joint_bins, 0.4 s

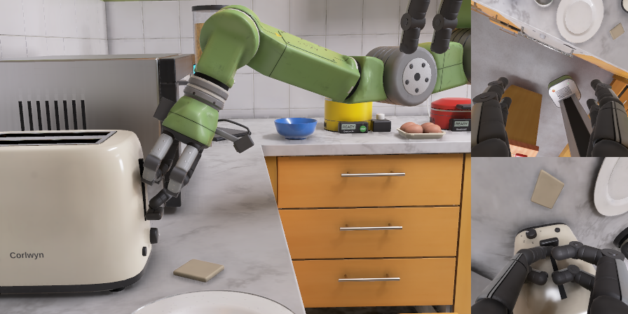R joints 26 7 62 40 151 96 89, 631 -468 100, 43 -21 -88, 76 61 23, 0, tips 0 2 145, 18 11 108, -18 11 108, -18 -11 108. L joints -24 69 36 10 118 151 -159, 634 -54 310, 1 -2 -100, -50 -86 2, 126, tips 18 74 147, 18 -74 147, -18 -74 147, -18 74 147. Torso joints 773. Camera 1113 65 310, -76 -61 -21, -63 78 -2

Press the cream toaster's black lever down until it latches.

127 122 144 133 119 148 120 4 128 126 129 128 128 128 128 128 128 128 128 128 128 125 133 127 127 129 127 255 128 128 128 128 128 128 128 128 128 128 128 128 128
